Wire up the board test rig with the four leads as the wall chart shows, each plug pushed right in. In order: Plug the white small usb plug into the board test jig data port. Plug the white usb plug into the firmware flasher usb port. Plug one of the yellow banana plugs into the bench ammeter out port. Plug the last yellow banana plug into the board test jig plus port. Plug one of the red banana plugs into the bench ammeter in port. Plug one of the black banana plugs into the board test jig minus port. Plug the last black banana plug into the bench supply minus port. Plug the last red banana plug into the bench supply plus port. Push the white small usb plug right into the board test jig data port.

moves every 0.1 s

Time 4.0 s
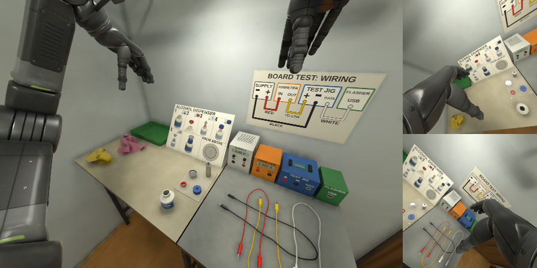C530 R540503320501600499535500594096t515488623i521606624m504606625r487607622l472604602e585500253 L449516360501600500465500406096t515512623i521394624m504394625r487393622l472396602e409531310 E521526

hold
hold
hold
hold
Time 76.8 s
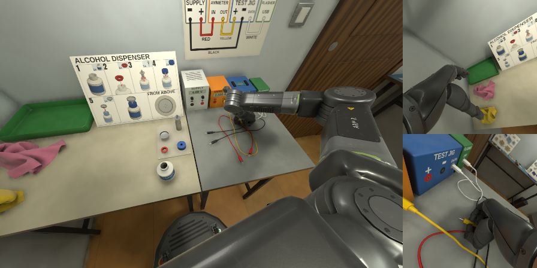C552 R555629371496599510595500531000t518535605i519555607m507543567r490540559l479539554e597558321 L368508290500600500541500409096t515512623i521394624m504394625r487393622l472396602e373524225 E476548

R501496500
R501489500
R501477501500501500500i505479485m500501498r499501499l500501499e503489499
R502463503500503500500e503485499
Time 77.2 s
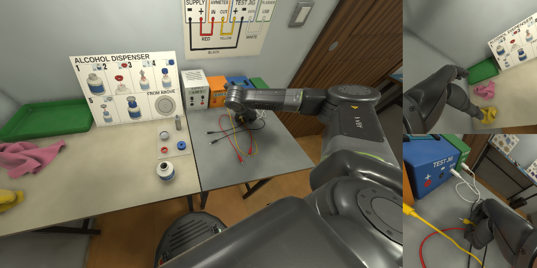C552 R555624371497599510595500530000t518535606i519555608m507544563r490541557l479541552e598556321 L368508290500600500541500409096t515512623i521394624m504394625r487393622l472396602e373524225 E476548

R502463511500507500500e497487503
R502479521500513499500m500501500r500501499l500501499e484495511
R500498525500513499500
R498508521500508500500
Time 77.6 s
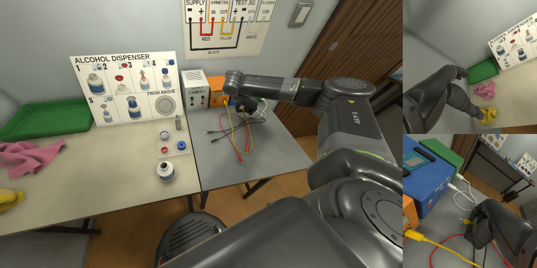C552 R556617379499599510599500516000t518535606i519555608m507545563r490542556l478542551e593553324 L368508290500600500541500409096t515512623i521394624m504394625r487393622l472396602e373524225 E476548

R499509513500503500500
R500505505
hold
hold
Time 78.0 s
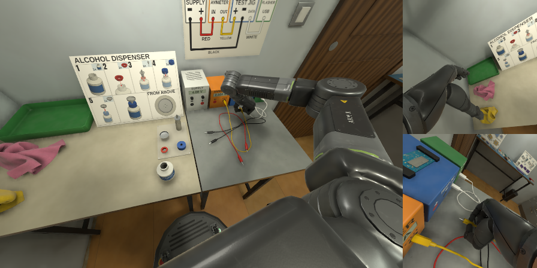C552 R555619382499600510599500515000t518535606i519555608m507545563r490542556l478542551e590555325 L369508290500600500541500409096t515512623i521394624m504394625r487393622l472396602e373524225 E476548

hold
hold
R498498507
R496498514501500500500
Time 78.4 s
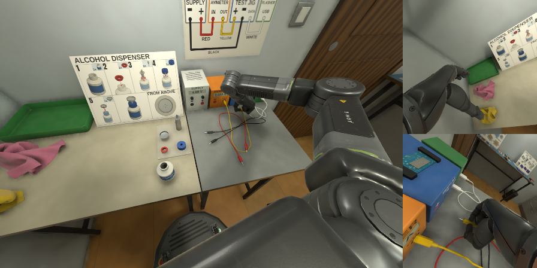C552 R555619383499599510599500515000t518535606i519555608m507545563r490542556l478542551e590555326 L368508290500600500541500409096t515512623i521394624m504394625r487393622l472396602e373524225 E476548

R494498522
R494498524
R495498522
R496498518
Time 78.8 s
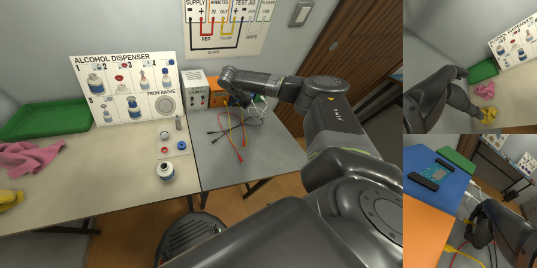C552 R553619392499599510599500515000t518535606i519555608m507545563r490542556l478542551e583555329 L368508290500600500541500409096t515512623i521394624m504394625r487393622l472396602e373524225 E476548

R498499512
R498499508
R500499505
R499499504
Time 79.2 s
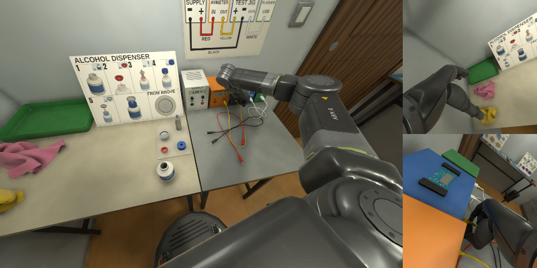C552 R552619396499599511599500515000t518535606i519555608m507545563r490542556l478542551e580556330 L369508290500600500541500409096t515512623i521394624m504394625r487393622l472396602e373524225 E476548

R500499503
R499499502
R500498501
hold
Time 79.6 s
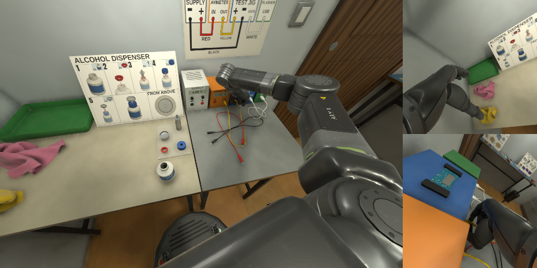C552 R552619397499599511599500515000t518535606i519555608m507545563r490542556l478542551e579556331 L368508290500600500541500409096t515512623i521394624m504394625r487393622l472396602e373524225 E476548

hold
R499499502
R497499503e493497503
R496500504
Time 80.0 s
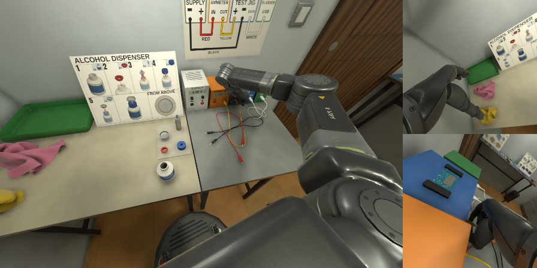C552 R551619398499599511599499514000t518535606i519555608m507545563r490542556l478542551e578556331 L368508290500600500541500409096t515512623i521394624m504394625r487393622l472396602e373524225 E476548

R496499505
R496499506
R497498507
R496499507
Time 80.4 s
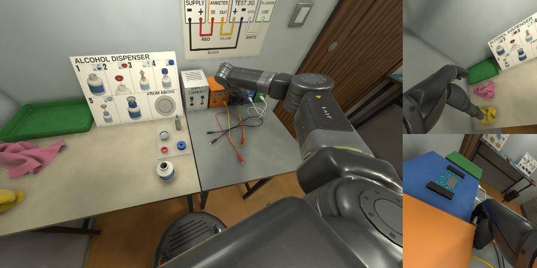C552 R551619399499599511599499514000t517536605i519555608m507545563r490542556l478542551e576555332 L368508290500600500541500409096t515512623i521394624m504394625r487393622l472396602e373524225 E476548

R496499508
hold
hold
hold
hold
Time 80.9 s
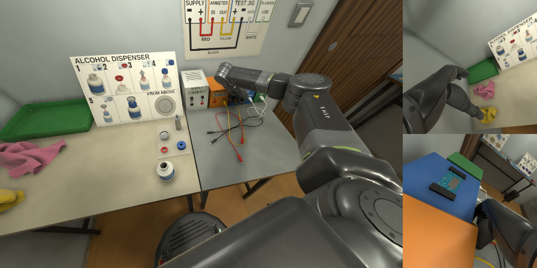C552 R550619400499599511599499514000t516536605i519555608m507545563r490542556l478542551e575556333 L368508290500600500541500409096t515512623i521394624m504394625r487393622l472396602e373524225 E476548

hold
R498498501
R500498498
R501498497
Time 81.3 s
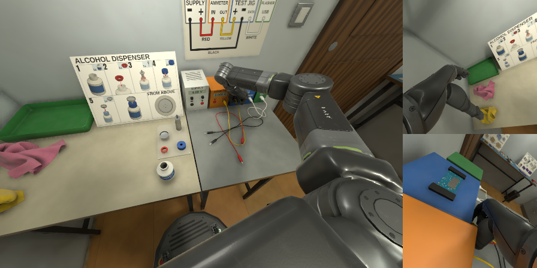C552 R551619400499599511599500514000t517536606i519555608m507545563r490542556l478542551e576556332 L368508290500600500541500409096t515512623i521394624m504394625r487393622l472396602e373524225 E476548

hold
R500498498
R500498498
hold
R500498498
hold
Rt501511494i502488493
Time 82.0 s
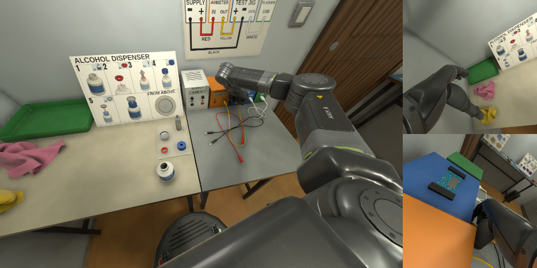C552 R551619399499599511599500515000t518536606i519555608m507545563r490542556l478542551e577555331 L369508290500600500541500409096t515512623i521394624m504394625r487393622l472396602e373524224 E476548

Rt499500500i500499500
Rt500499500i499500500
Rt500498499i499501499
Rt500498500i500501499
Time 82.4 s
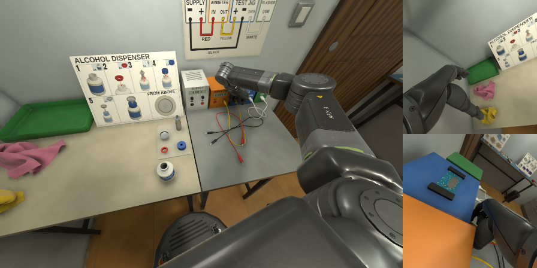C552 R551619399499599511599500515002t518534607i518557609m507545563r490542556l478542551e577555331 L369508290500600500541500409096t515512623i521394624m504394625r487393622l472396602e373524225 E476548

Rt500497500i500502499
Rt499492500i498510499m500499504r500499504l500499503
Rt499494500i498510499m500500506
Rt499498500i499506499m499500506r500497504l501498506
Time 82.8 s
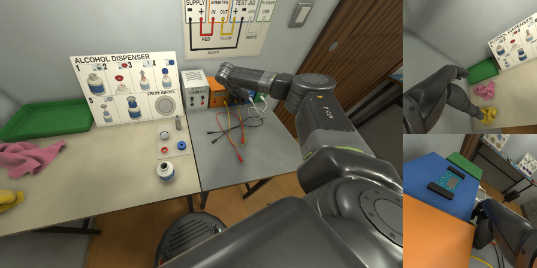C552 R551619399499599511599500515013t517526606i517566608m507544567r490541559l478541553e577555331 L368508290500600500541500409096t515512623i521394624m504394625r487393622l472396602e373524225 E476548

Rt500501500i500501500m499500506r500499505l500499503
Rm500499505l500500503
R500499500r500501503l500500502
R501495498r500500502
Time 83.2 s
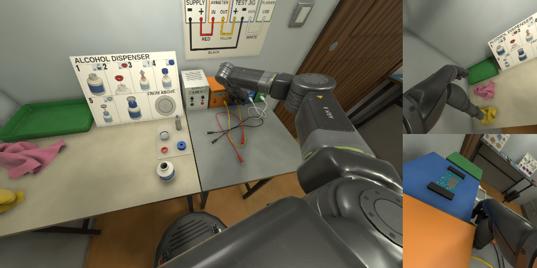C552 R551619399499599511599500515013t517527606i517567608m506544573r490540564l478540558e577555331 L368508290500600500541500409096t515512623i521394624m504394625r487393622l472396602e373524225 E476548

R501487495m500500501r500500502
R502480490500495500500l501500501
R503477485500486500500
R504481482500477500500t500499500i500501500
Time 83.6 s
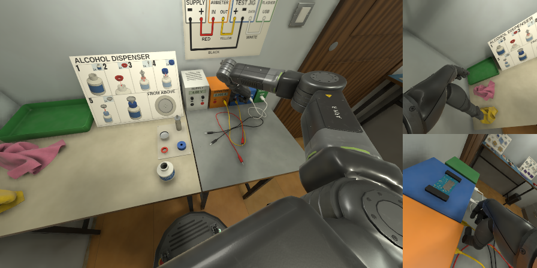C552 R552613396498599511598499522013t517528606i517567608m506544574r490540566l479540559e582553329 L369508290500600500541500409096t515512623i521394624m504394625r487393622l472396602e373524225 E476548

R503485483500471501500l500499501
R503490484500468501500e537492479
R502491484500468500500e535494478
R502492482500468500500e534495476
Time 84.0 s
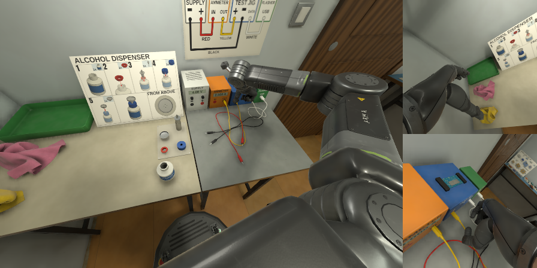C552 R552609390494599509580500559014t517527606i517568608m506544574r490540566l479539560e597549322 L368508290500600500541500409096t515512623i521394624m504394625r487393622l472396602e373524225 E476548

R501493480499468500500
R502494479500468500500
R502494478500468500500
R502495477500468500500
